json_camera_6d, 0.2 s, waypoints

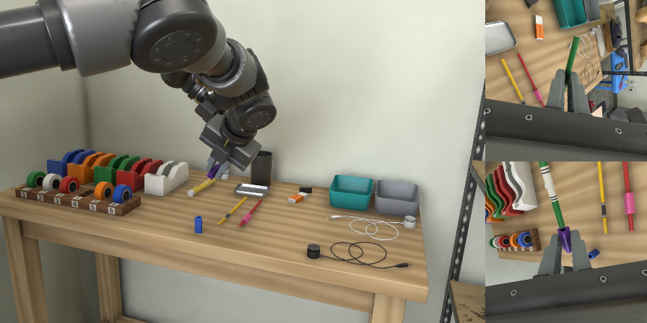R -58 17 897, -36 57 74, 80 59 -7, 15. L 6 -75 982, 73 68 9, 44 -37 -82, 6. Camera 404, 2 -96 -29
{"right": {"position": [-0.058, 0.017, 0.897], "rotation": [0.476, -0.566, 0.673, 0.803, 0.592, -0.070], "gripper": 0.015}, "left": {"position": [0.006, -0.075, 0.982], "rotation": [0.519, -0.637, 0.571, 0.442, -0.372, -0.816], "gripper": 0.006}}

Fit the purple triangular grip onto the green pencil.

{"right": {"position": [-0.056, 0.013, 0.900], "rotation": [0.475, -0.566, 0.673, 0.803, 0.591, -0.070], "gripper": 0.000}, "left": {"position": [0.006, -0.075, 0.982], "rotation": [0.519, -0.636, 0.571, 0.442, -0.373, -0.816], "gripper": 0.000}}
